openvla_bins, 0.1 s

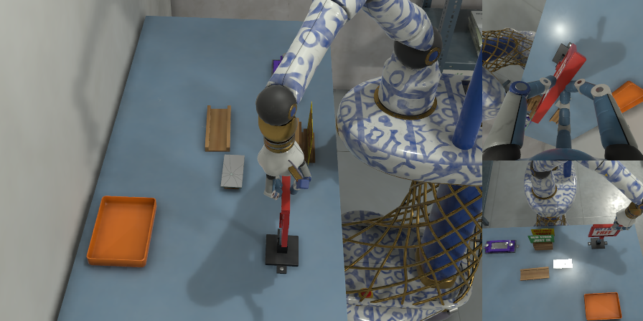R 89 60 1384, 10 64 76, -99 2 11, 13, tips 0 -20 147, 7 9 143, -7 9 144. Base. Camera 1296, 0 -70 -71

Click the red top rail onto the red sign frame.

129 128 129 129 128 128 0 128 128 128 128 128 128 128 128 128 128 128 128
